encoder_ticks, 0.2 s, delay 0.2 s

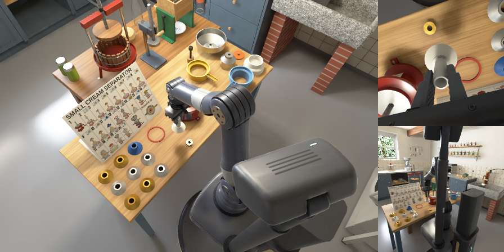R joints 14 24 96 1 60 -14, 447 -92 181, 0 1 -100, 1 100 1, 21. Torso joints 481. Base. Camera 17 348 1155, 33 -39 -86, -76 -65 1
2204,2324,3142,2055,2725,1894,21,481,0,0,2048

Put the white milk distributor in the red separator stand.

2268,2355,2952,2051,2880,1833,10,481,0,0,2048
